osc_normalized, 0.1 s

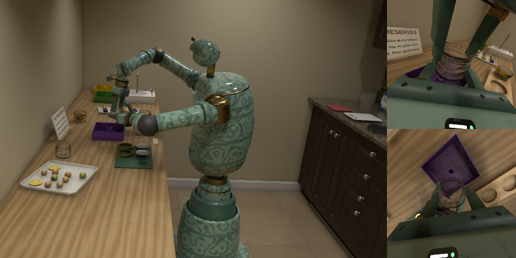R 539 -125 1036, 13 -7 -99, -41 -91 1, 63. L 542 -126 997, 60 -79 -12, -80 -60 1, 63. Base. Camera 407 1783 1596, -14 -94 -32, -99 11 10

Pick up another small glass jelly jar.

[0.002, -0.001, -0.002, 0.006, -0.001, 0.000, -0.38, 0.000, 0.000, 0.000, 0.000, 0.000, 0.000, 0.04, 0.000, 0.000, 0.000]
